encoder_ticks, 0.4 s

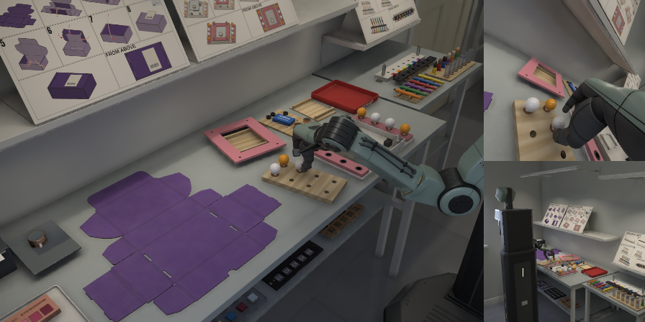R joints 49 21 104 -50 -97 51, 318 -531 858, -14 -24 -96, -48 -83 28, 25, tips 19 25 149, 20 87 150, 8 52 89, -13 48 80. Torso joints 534. Base. Camera 1216 152 1623, -57 -59 -57, -71 71 -2
2609,2282,3234,1484,939,2632,25,19,25,149,20,87,150,8,52,89,-13,48,80,534,0,0,2048

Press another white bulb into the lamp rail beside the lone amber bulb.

2609,2272,3223,1486,954,2649,24,19,27,149,20,86,150,8,52,90,-13,48,80,534,0,0,2048
